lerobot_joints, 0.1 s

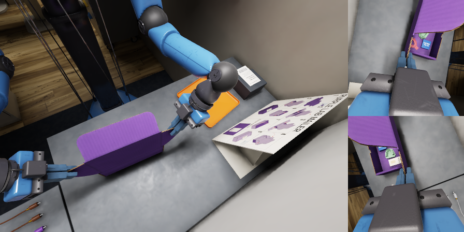R joints 11 20 88 36 -104 -77, 577 -182 192, 13 56 -82, 97 -23 0, 7. L joints 5 29 75 36 -103 -85, 610 133 191, 2 -57 -82, -100 -2 0, 6. Torso joints 829. Base. Camera 764 -6 678, -36 30 -88, 52 85 8
{"right_j1.pos": 11.0, "right_j2.pos": 20.5, "right_j3.pos": 88.3, "right_j4.pos": 36.3, "right_j5.pos": -103.9, "right_j6.pos": -77.2, "right_grip.pos": 7, "left_j1.pos": 4.9, "left_j2.pos": 28.9, "left_j3.pos": 74.8, "left_j4.pos": 35.9, "left_j5.pos": -102.9, "left_j6.pos": -85.1, "left_grip.pos": 7, "t1.pos": 829.0, "forward.pos": 0.0, "left.pos": 0.0, "turn_left.pos": 0.0}

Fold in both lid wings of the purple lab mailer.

{"right_j1.pos": 9.8, "right_j2.pos": 11.2, "right_j3.pos": 100.6, "right_j4.pos": 33.3, "right_j5.pos": -95.5, "right_j6.pos": -62.8, "right_grip.pos": 8, "left_j1.pos": 4.5, "left_j2.pos": 19.1, "left_j3.pos": 89.4, "left_j4.pos": 34.6, "left_j5.pos": -96.1, "left_j6.pos": -69.7, "left_grip.pos": 4, "t1.pos": 828.7, "forward.pos": 0.0, "left.pos": 0.0, "turn_left.pos": 0.0}
